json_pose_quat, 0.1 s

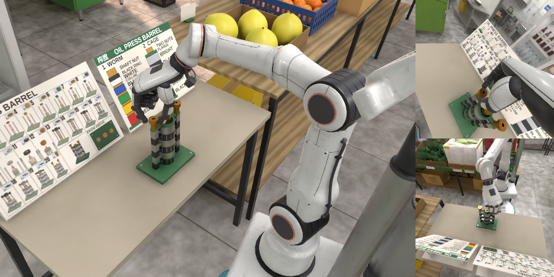R 550 -116 233, 0 0 -100, 94 34 0, 15, tips 21 40 177, 22 92 178, 9 62 105, -14 57 94, -30 55 84. Base. Camera 73 635 959, 27 -69 -67, -91 -41 6
{"arm": {"position": [0.550, -0.116, 0.233], "rotation": [0.002, -0.574, -0.819, -0.001], "gripper": 0.015, "thumb": [0.021, 0.040, 0.177], "index": [0.022, 0.092, 0.178], "middle": [0.009, 0.062, 0.105], "ring": [-0.014, 0.057, 0.094], "little": [-0.030, 0.055, 0.084]}, "base": [0.000, 0.000, 0.000]}

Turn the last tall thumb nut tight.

{"arm": {"position": [0.550, -0.116, 0.232], "rotation": [0.002, -0.581, -0.814, 0.000], "gripper": 0.014, "thumb": [0.022, 0.039, 0.177], "index": [0.022, 0.088, 0.178], "little": [-0.030, 0.056, 0.084]}}
